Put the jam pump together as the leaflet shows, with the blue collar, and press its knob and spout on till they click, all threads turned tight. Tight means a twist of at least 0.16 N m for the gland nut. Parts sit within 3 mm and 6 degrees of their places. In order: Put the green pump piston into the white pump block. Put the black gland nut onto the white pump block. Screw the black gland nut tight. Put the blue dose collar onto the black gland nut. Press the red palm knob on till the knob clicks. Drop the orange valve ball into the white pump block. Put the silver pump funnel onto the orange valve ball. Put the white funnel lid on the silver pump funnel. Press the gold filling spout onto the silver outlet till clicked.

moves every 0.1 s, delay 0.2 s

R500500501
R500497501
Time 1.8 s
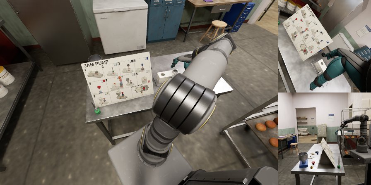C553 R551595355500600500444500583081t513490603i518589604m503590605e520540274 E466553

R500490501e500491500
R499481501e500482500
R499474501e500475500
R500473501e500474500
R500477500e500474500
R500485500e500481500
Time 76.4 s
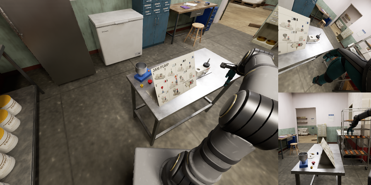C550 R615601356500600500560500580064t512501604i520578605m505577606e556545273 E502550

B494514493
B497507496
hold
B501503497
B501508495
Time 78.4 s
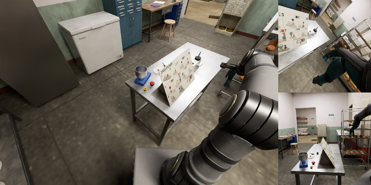C550 R615601356500600500560500580064t512501604i520578605m505577606e556545272 E502550

B510562454
B510564452
B511567451
B511569450
B512570449
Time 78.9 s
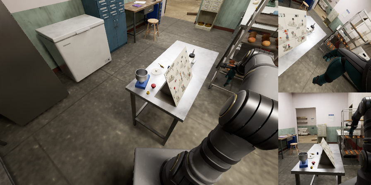C550 R615601356500600500560500580064t512501604i520578605m505577606e557545272 E502550

B512571448
B512573447
B512574446
B512575445
B512575445
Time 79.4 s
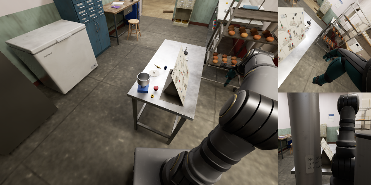C550 R615601356500600500560500580064t512501604i520578605m505577606e557545272 E502550

B513576445
B513576444
B513576444
B513576444
B513575445
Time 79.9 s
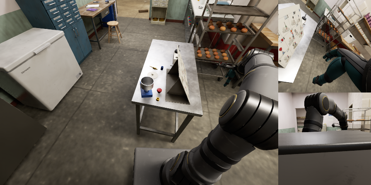C550 R615601356500600500560500580064t512501604i520578605m505577606e557545272 E502550

B512575445
B512574446
B512573447
B512571448
B511570449
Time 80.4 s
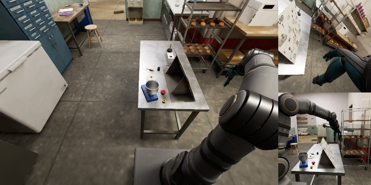C550 R615600356500600500560500580064t512501604i520578605m505577606e557545272 E502550

B511568450
B511566451
B510564453
B510562455
B509560456
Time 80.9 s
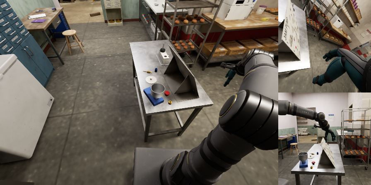C550 R615601356500600500560500580064t512501604i520578605m505577606e557545272 E502550

B509558458
B508555460
B508551462
B507548465
B507545467
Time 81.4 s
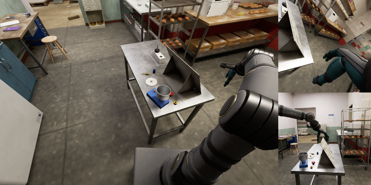C550 R615601356500600500560500580064t512501604i520578605m505577606e556545272 E502550

B506542470
B505538472
B505535475
B505531477
B504527480
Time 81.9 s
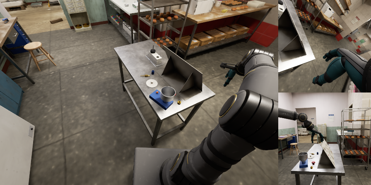C550 R615601356500600500560500580064t512501604i520578605m505577606e556545272 E502550

B503523483
B502520486
B502516489
B501511491
B501507494
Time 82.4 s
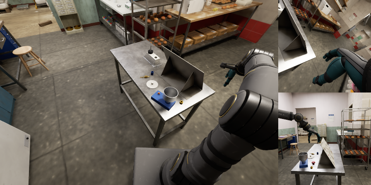C550 R615601356500600500560500580064t512501604i520578605m505577606e555545272 E502550

hold
hold
hold
hold
hold
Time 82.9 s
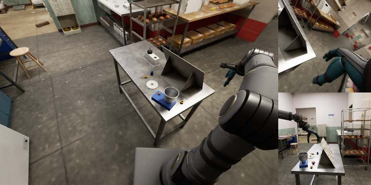C550 R615601356500600500560500580064t512501604i520578605m505577606e554545272 E502550

B500501499
B501504497
B503508494
B506513491
B508519487
B510524484
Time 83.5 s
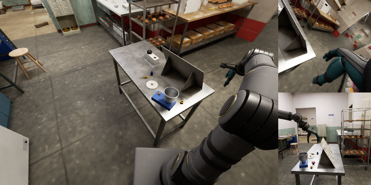C550 R615601356500600500560500580064t512501604i520578605m505577606e553545273 E502550

B511529480
B513533477
B515537474
B517542471
B519546467
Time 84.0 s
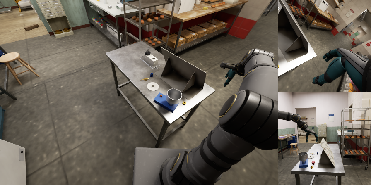C550 R615601356500600500560500580064t512501604i520578605m505577606e553545272 E502550

B521549465
B522553463
B524556460
B525559458
B526561457
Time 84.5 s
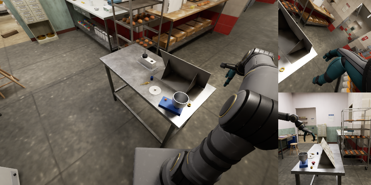C550 R615601356500600500560500580064t512501604i520578605m505577606e553545272 E502550

B527563455
B528565453
B529567452
B529568452
B530569452
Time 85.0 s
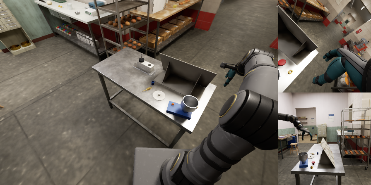C550 R615601356500600500560500580064t512501604i520578605m505577606e554545272 E502550

B530570451
B530570450
B530569451
B530568452
B529567452
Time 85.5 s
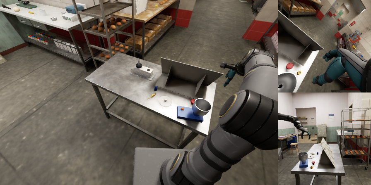C550 R615601356500600500560500580064t512501604i520578605m505577606e554545272 E502550

B528565453
B527564455
B526562456
B525559458
B524557460
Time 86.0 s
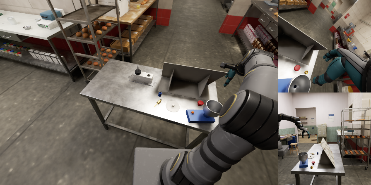C550 R615601356500600500560500580064t512501604i520578605m505577606e554545272 E502550

B523554462
B521550464
B520546467
B518543470
B516539473
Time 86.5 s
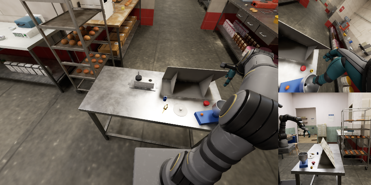C550 R616601356500600500560500580064t512501604i520578605m505577606e554545272 E502550

B514534476
B512529479
B510525483
B508520486
B506515489
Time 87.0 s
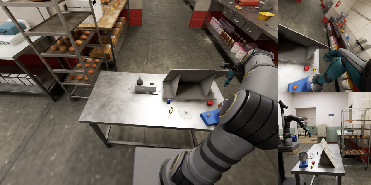C550 R615601356500600500560500580064t512501604i520578605m505577606e554545272 E502550

B503510493
hold
hold
hold
hold
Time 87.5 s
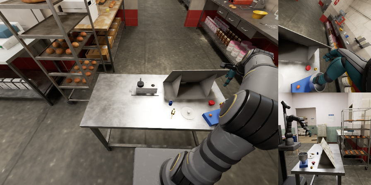C550 R616601356500600500560500580064t512501604i520578605m505577606e554545272 E502550

hold
E496500
E476498
E445494
E416490
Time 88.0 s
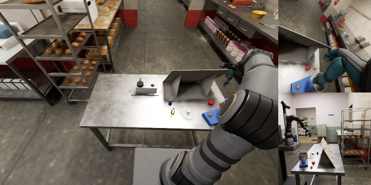C550 R614601357500600500559500581064t512501604i520578605m505577606e553545273 E501550

E400488
E407489
E433492
hold
hold
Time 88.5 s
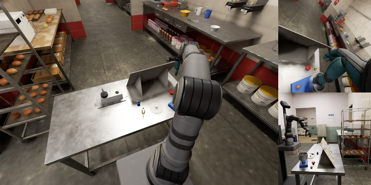C547 R549602392500600500520500598064t512501604i520578605m505577606e529546290 E477547

hold
hold
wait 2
R495506499500497500500t500502500i500499500m500499499
R489513498500494500500t500508500i500493500m500494499
R479523496500491500500t500506500i500489500m500490500
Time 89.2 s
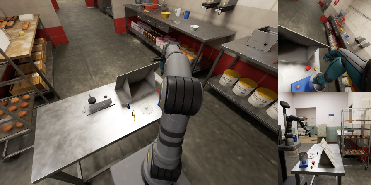C546 R535602395500600500512500599064t512501604i520578605m505577606e524546292 E472546

R472532494500489500500t500506500i500495500m500495500
R465540492500486500500t500505500i500495500m500495500
R462544491500485500500t500501500i500499500m500499500
R460546491500484500500t501506500i500496500m500496500
R459546491500484500500t500502500i500499500m500498500
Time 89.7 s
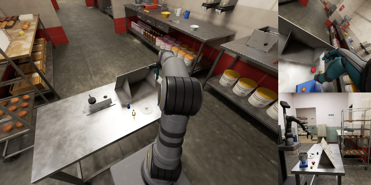C546 R526613393500600500498500600048t512509604i520569605m505569605e523546292 E472546

R459547491500484500500t500506500i500497500m500497500
R460547491500484500500t499500500i500501500m501500500
R460547491499484500500t500499500i500501500m500501500
R460546491499484500500i500501500m500501500
R459546491500484501500
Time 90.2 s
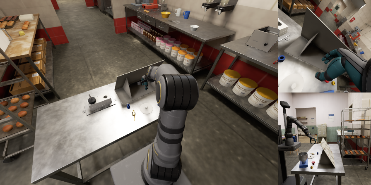C546 R508633389500600500474500596040t513514604i520566605m505566605e523548296 E472546

R459546491500484501500
R460546491500484501500
R461544491500484500500
R465540492500486500500
R472534494500488500500
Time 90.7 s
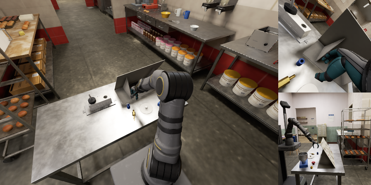C546 R490654385500600499451501587043t513512604i520567605m505567605e525555309 E472546

R482526496500492501500
R492518498
R498510500
hold
hold
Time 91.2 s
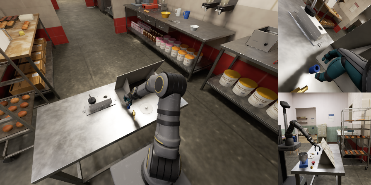C546 R479668382500600499438501578043t513512604i520567605m505567605e527564319 E472546

hold
R500508500501500500500t500503500i500497500m500497500
R500516500t500504500i500498500m500499500
R500521500t501509499i500496499m500496499
R500518500t500501500i500499500m500499500
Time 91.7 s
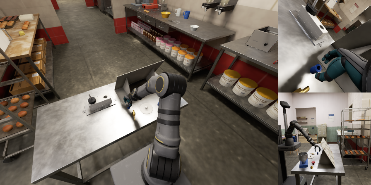C546 R479671382500600500437500578040t513513604i520566605m505565605e527565320 E472546

R500511500t500506500i500496500m500496500
R500505500t500497501i500500501m500500501
hold
hold
Rm500501500
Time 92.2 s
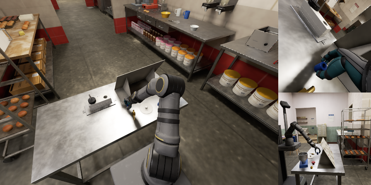C546 R479677382500600500437500578033t513518605i520563606m505563605e528570323 E472546

Rt500504500i500495500m500497500
Rt500506500i500493500m500494500
Rt500507500i500493500
Rt500506500i500493500m500494500
Rt500506500i500493500m500494500
Rt500505499i500492499m500494499
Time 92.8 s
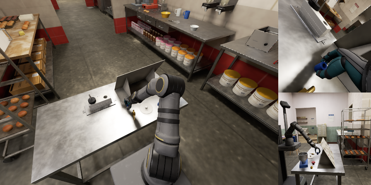C546 R479677382500600500437500578025t513520605i520557606m505559606e528570323 E472546

Rt500503499i500496499m500499499
Rt500509497i499495498m500497498
Rt501516496i498493498m500495498
Rt502519494i498491497m499493497
R500499500
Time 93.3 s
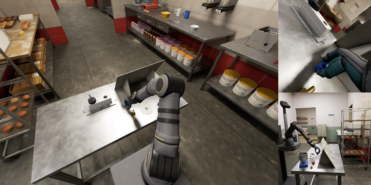C546 R479677382500600500437500578019t513522605i521552606m505555605e528570323 E472546

R500493500i498490496m500492497
R499486499m500492497
R493480494
R484476487
R471472481
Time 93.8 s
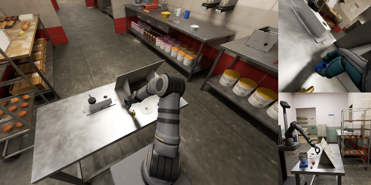C546 R479675382500600500437500578017t513524604i520552606m505554605e528568322 E472546

R461468478
R454465480
R452463484
R449462491
R447462497
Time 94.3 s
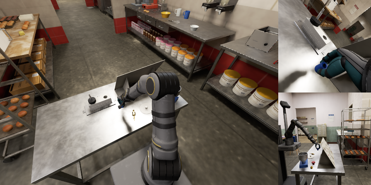C546 R467662375500600500437500578017t513524604i520552605m505554605e516558313 E472546

R446464503
R445466509501500500500
R445468513
R444470515
R444472516
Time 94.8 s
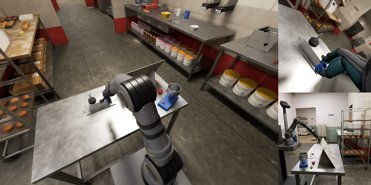C546 R444647374500600500438500578017t513524604i520552605m505554605e497555301 E472546

R445474517
R451478516
R458482514
R473492510
R486502505
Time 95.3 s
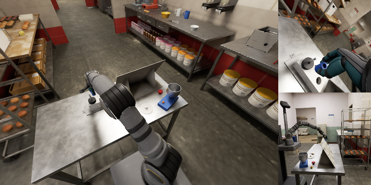C546 R420635380501600500438500578017t513524604i520552605m505554605e483565302 E472546

R496505503
hold
R501501501
hold
hold
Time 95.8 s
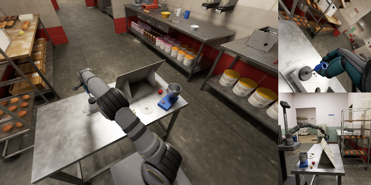C546 R412634383500600501438500578017t513524604i520552605m505554605e479571304 E472546

hold
R500504499500500501500
R500508498
R500511498
R500512499
R500513500
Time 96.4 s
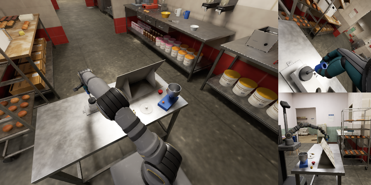C546 R412635383499600501438499578017t513524604i520552605m505554605e479571304 E472546

R501514500
R501516500
R501519500
R501524501
R501527501
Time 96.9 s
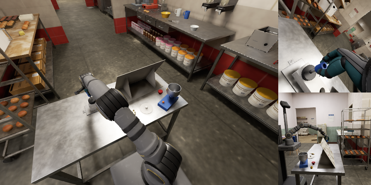C546 R412641382499600501438499578017t513524604i520552605m505554605e478572305 E472546

R501523501
R501517500
R501509500
hold
hold
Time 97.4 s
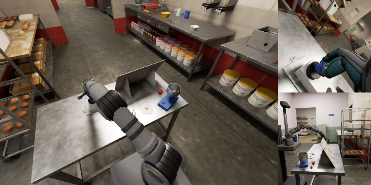C546 R412652382499600501438499578017t513524604i520552605m505554605e477576307 E472546

hold
Rt500509498i500495499m500496499
R501499500t500499500i500499500m500499500
Ri500501500m500501500
R500498500t500499500i499502500m500502500
R500490501t500499500i499502500m500502500
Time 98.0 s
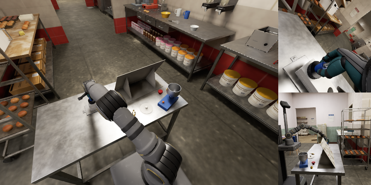C546 R412652382499600501438499578019t513523605i520553606m505555605e477576307 E472546

R501478501t500498500i500503500m500503500
R502462500500501500500t500492500i500509500m500508500
R506453499500502500500t500487500i500514500m500513500
R523466497500506500500t500484500i500517500m500517500
R544486496500510499500m500511500
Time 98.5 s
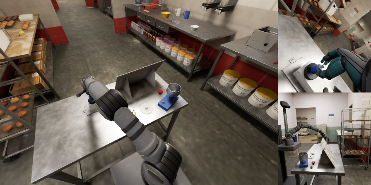C546 R412644382499600501438499579031t513518605i520560606m505562605e478574305 E472546

R559502496500512499500
R565509497500513499500
R566512497499513499500
R567513497499514498500
R567513498499514498500
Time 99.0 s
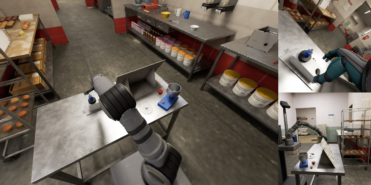C546 R433640381500600502451498587058t513504605i520575606m505575605e485561299 E472546

R566513498500515498500
R565514500500515499500
R565514501500516499500
R565515504499517498500
R565515507499517498500
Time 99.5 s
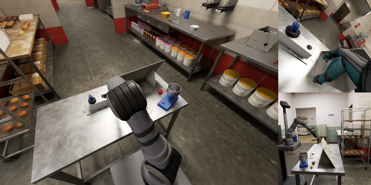C546 R462646380502600501471499596059t513504605i520575606m505575605e492555295 E472546

R564516512499518498500
R563516516500518498500
R562516521500519498500
R560516524500518498500
R559516529500518498500
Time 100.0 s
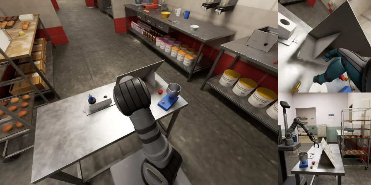C546 R490653384504600499498501600059t513504605i520575606m505575605e495554298 E472546

R557515532500517499500
R556515534500516499500
R555514536500515499500e505528534
R554514537500515498500e505532534
R553513538501515498500e508535533
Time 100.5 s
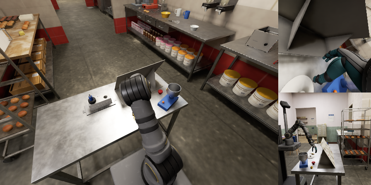C546 R515660398505600497524501597059t513504605i520575606m505575605e497562311 E472546

R553513538501514499500e513538533
R552512538501513499500e517541531
R547511535500512499500
R539510531501511499500
R524511521501508499500
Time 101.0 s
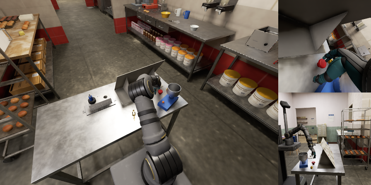C546 R538665414506600496544501590059t513504605i520575606m505575605e502578326 E472546

R511511511
R502508504
R500504501
hold
hold
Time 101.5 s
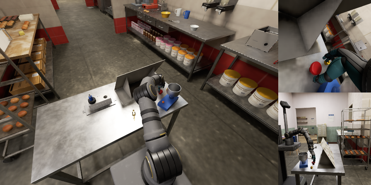C546 R547670421507600496552500585059t513504605i520575606m505575605e507590332 E472546

hold
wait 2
R500507501t500503500i500498500m500497500
R500514501t500505500i500500499
R499517501t500501500m500498500
R499515500t500502500i500501500m500498500
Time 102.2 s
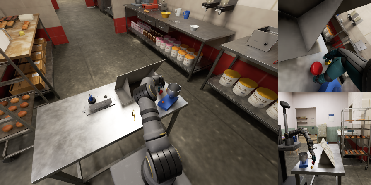C546 R546671421507600496552500585056t513505605i520574606m505573605e507591333 E472546

Rt500499500i500498500m501500500
R500504500
hold
hold
Rm499500500
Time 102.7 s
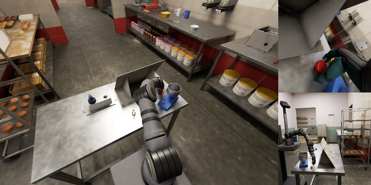C546 R546676421507600496552500585054t513506605i520573605m506572605e507594334 E472546

Rt500501500i500497500m499497500
Rt500504500i500494500m500495500
Rm500495500
Rt500504500i500495500m500495500
Rt500504500i500495500m500495500
Rt500504500i500495500m500495500
Rt500504500i500495500m500495500
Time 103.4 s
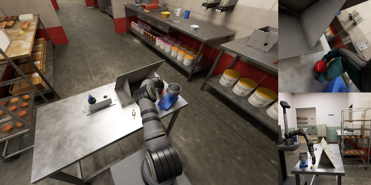C546 R546676421507600496552500585043t513510605i520566605m505566605e507594334 E472546

Rt500504500i500495500m500495500
Rt500501500i501500500m500499500
Rt501509499i500497500m500497499
Rt501517497i499494499m500493498
Rt501522495i499491498m500490496
R500499500
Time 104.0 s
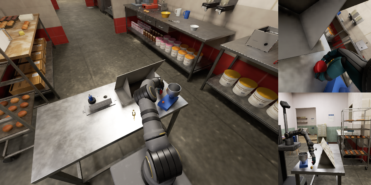C546 R546676421507600496552500585036t513513605i520562606m505561606e507594334 E472546

R500493500t501522495i499488497m499488496
R499486498
R492483490500497500500
R482483480500494500500
R469484468499491500500
